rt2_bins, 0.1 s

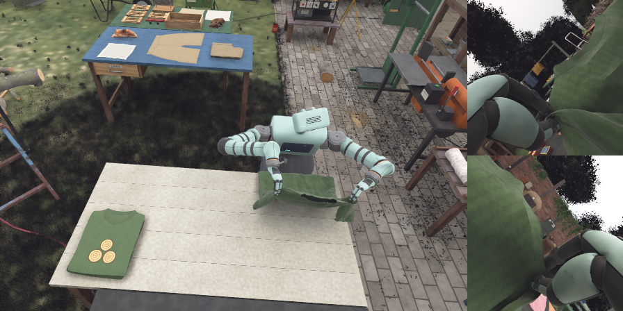R 667 -181 307, 54 -5 -84, 83 21 52, 0, tips 14 38 102, 19 46 106, 5 43 104. L 673 167 309, 42 -36 -83, -63 54 -55, 0, tips 17 -39 102, 19 -50 106, 5 -48 104. Base. Camera 1457 -371 1372, -69 -1 -73, -5 100 4

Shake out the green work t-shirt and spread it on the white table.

0 137 128 116 128 128 128 255 128 128 128 128 128 128 128 128 128 137 128 116 129 130 130 255 128 128 128 128 128 128 128 128 128 128 128 128
